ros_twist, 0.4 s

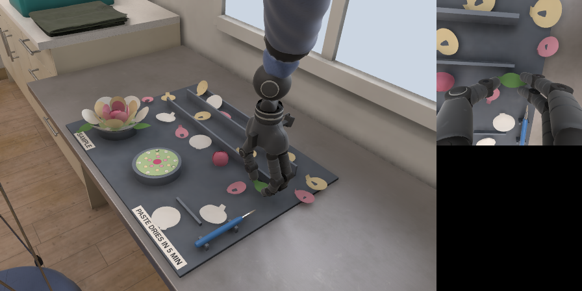R 486 -660 49, 0 -2 -100, -36 -93 2, 36, tips 0 -29 176, 15 30 177, -15 28 177. Base. Camera -132 -900 634, 69 41 -60, 53 -85 3

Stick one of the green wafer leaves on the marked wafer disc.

twist: {linear: {x: 0.000, y: 0.001, z: 0.092}, angular: {x: 0.00, y: 0.00, z: 0.00}}
gripper: {position: 0.036}
thumb: {thumb_x: 0.000, thumb_y: 0.000, thumb_z: 0.000}
index: {index_x: 0.000, index_y: 0.000, index_z: 0.000}
middle: {middle_x: 0.000, middle_y: 0.000, middle_z: 0.000}
cmd_vel: {linear: {x: 0.000, y: 0.000}, angular: {z: 0.000}}
